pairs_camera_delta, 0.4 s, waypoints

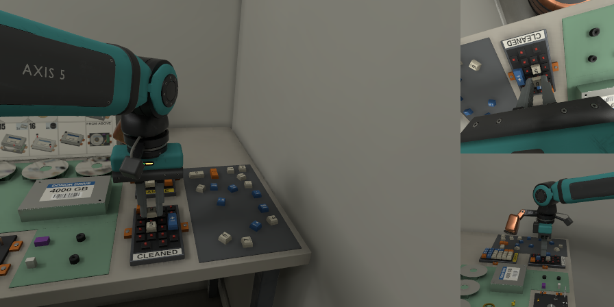R -144 100 525, -7 89 44, -97 5 -24, 16. Camera 379, 7 -89 -45

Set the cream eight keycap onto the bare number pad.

position x=-3 y=+14 z=+5 rotation rx=+0.0 ry=+0.0 rz=+0.2 grip=-16
